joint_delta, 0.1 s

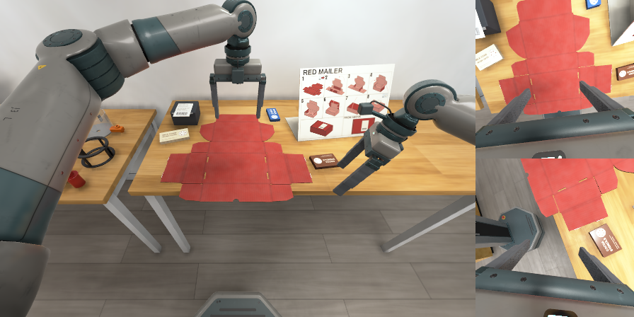R joints 74 69 -66 122 102 -88 -7, 474 -314 112, -3 30 -95, 86 -48 -17, 128. L joints 102 10 -88 73 100 -97 64, 669 -1 205, 0 0 -100, 0 -100 0, 128. Torso joints 619. Base. Head 0 46. Camera 136 -2 544, 69 0 -72, 0 -100 0

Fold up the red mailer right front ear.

R579442439510495471474500 L503499501498502498499500 T496 B500500500 E499500
